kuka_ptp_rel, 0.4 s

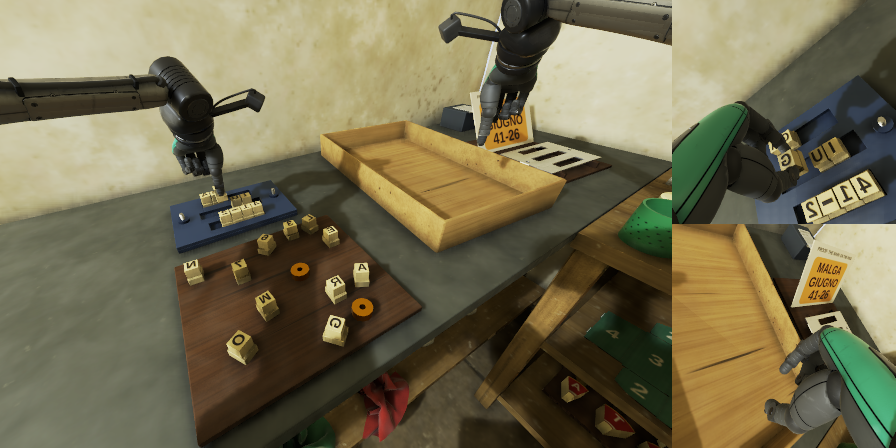R joints 136 21 -110 41 87 -73 43, 792 -257 162, -1 -2 -100, 92 -40 0, 20, tips 16 22 124, 15 71 126, 7 43 74, -10 41 66, -22 39 60. L joints 139 37 -118 74 78 -72 72, 734 276 74, -1 0 -100, -83 -56 0, 6, tips 15 -33 124, 16 -62 125, 6 -45 62, -10 -43 56, -22 -42 51. Torso joints 78. Base. Head 3 14. Camera 262 5 326, 81 5 -59, 5 -100 -2

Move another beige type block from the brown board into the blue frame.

R: GRIP(20.5)
L: PTP_REL {A1 -1.39, A2 -0.80, A3 -0.98, A4 1.05, A5 -2.94, A6 0.26, A7 3.59}
L: GRIP(0.0)
